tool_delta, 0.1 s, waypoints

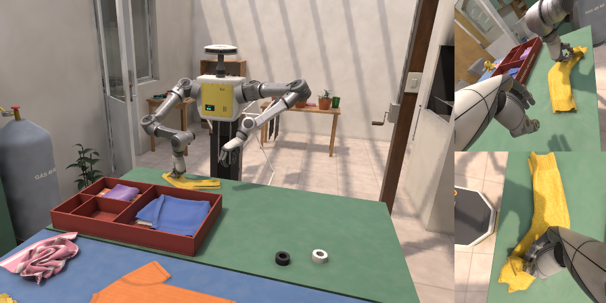R -292 759 1711, -52 67 53, 47 74 -48, 0, tips 17 43 134, 25 59 135, 6 58 135, -11 58 132. L 21 642 1587, 0 100 0, 88 0 47, 31, tips 15 -27 134, 25 -74 135, 6 -75 135, -11 -75 131. Base. Camera 1595, 1 34 94, 100 -2 0

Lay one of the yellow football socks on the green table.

R500500500500500499502t500498501i500501500m500503501r500502500 L500500500500500499501t500499500i500501500m500501500r500501500 B499501500
